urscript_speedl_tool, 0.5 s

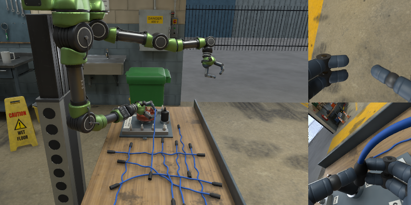R 24 595 1367, 93 30 21, -1 59 -81, 9, tips 0 -12 126, 12 15 130, -12 13 131. L 428 387 1482, 54 73 -43, -82 56 -8, 29, tips 0 24 130, 12 -23 131, -12 -23 131. Base. Camera 750, 0 36 93, 100 -1 0

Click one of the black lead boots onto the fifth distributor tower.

speedl(in_tool([-0.029, -0.113, -0.006, 0.24, -0.21, -0.71]), a=5) # right
rq_move(255) # right
set_thumb([0.000, -0.001, 0.002]) # right
set_index([0.000, 0.000, 0.000]) # right
set_middle([0.000, -0.002, -0.002]) # right
speedl(in_tool([-0.001, 0.000, 0.000, 0.00, 0.00, 0.00]), a=5) # left
rq_move(195) # left
set_thumb([0.000, 0.000, 0.000]) # left
set_index([0.000, 0.000, 0.000]) # left
set_middle([0.000, 0.000, 0.000]) # left
set_base([0.000, 0.000, 0.000])
